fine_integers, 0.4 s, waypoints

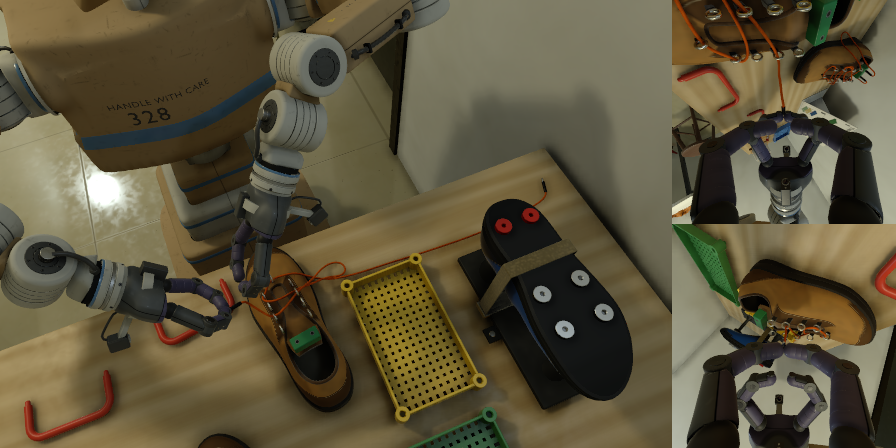R 531 -47 155, 31 70 -65, -86 -8 -50, 0, tips 0 -9 130, 0 8 131. L 516 -21 179, 44 -60 -66, 86 8 50, 13, tips 0 15 130, 0 -15 130. Base. Camera 802 29 794, -45 15 -88, 42 91 -5
53130,-4727,15530,-18340,13610,2270,0,0,-871,13022,0,763,13089,51640,-2062,17922,17045,15446,-1102,1325,0,1503,13023,0,-1482,13033,0,0,0

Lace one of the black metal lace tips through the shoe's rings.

53206,-4635,15496,-18343,13611,2274,58,0,-355,12685,0,-150,12557,53022,-3269,15695,17175,15541,-834,1339,0,1496,13024,0,-1493,13026,1,-4,2
